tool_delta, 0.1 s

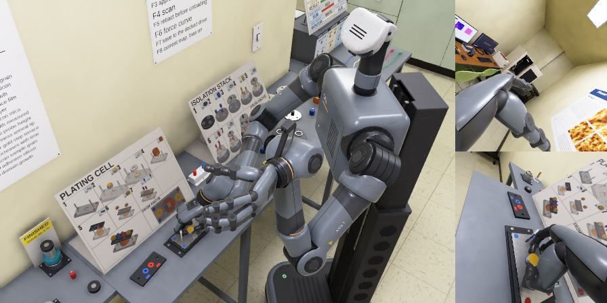R -122 1153 884, 0 100 -1, -97 0 -23, 12, tips 17 26 108, 25 64 109, 6 45 64, -14 43 57. L -30 569 531, -100 -2 -4, -4 1 100, 96, tips 17 13 122, 29 -106 123, 6 -107 125, -18 -107 121. Base. Camera 1167, 0 67 75, 100 0 0

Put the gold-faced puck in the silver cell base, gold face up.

R500500500500500500504t500497501i500502500m500500500r500500500 L500500500 B500500500
